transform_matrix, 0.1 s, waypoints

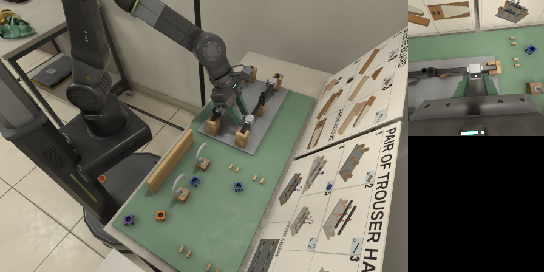R 329 -441 88, 13 -46 -88, -96 -27 0, 34. Base. Camera -84 -746 630, 40 48 -78, 72 -69 -5
matrix: 0.237 -0.963 0.130 0.329 -0.845 -0.270 -0.461 -0.441 0.479 0.000 -0.878 0.088; gripper: 0.034
base: 0.000 0.000 0.000

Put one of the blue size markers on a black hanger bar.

matrix: 0.252 -0.966 0.055 0.261 -0.947 -0.258 -0.190 -0.452 0.198 -0.005 -0.980 0.111; gripper: 0.037
base: 0.000 0.001 0.000
